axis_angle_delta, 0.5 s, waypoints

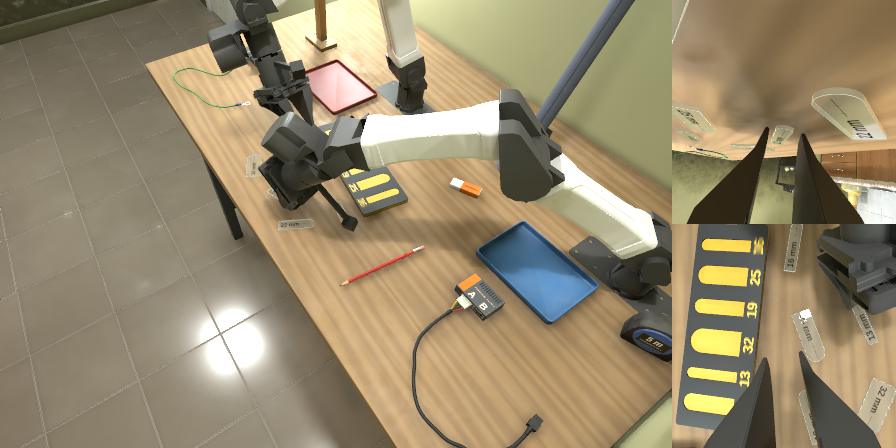R 375 -251 111, -5 48 -87, 99 10 0, 25. L 464 -181 13, 21 -66 -72, 95 31 0, 25. Camera 667 329 651, -31 -51 -80, -84 54 -2

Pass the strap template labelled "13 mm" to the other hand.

right position: 0.0 0.0 0.0
left position: 0.0 0.0 0.3; rotation: -0.11 -0.55 0.83 0.2; gripper: 1.6
